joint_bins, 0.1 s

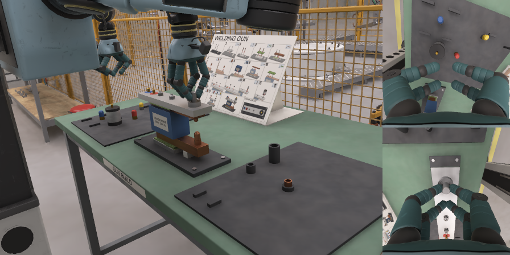R joints 75 40 -83 129 -100 95 88, 331 -89 179, -1 0 -100, -100 1 1, 9, tips 19 -13 130, 19 12 131, -19 6 131, -19 -5 131. L joints 97 98 -107 129 -97 83 47, 334 378 165, 0 0 -100, 97 25 0, 18, tips 19 17 109, 19 -17 109, -19 -16 109, -19 17 109. Torso joints 804. Base. Camera -129 -778 381, 52 79 -33, 81 -58 -9

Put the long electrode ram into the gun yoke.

128 128 128 128 128 128 128 0 128 124 130 128 134 131 128 134 131 128 122 132 128 128 128 128 128 128 128 40 128 128 128 128 128 128 128 128 128 128 128 128 128 128 128 128
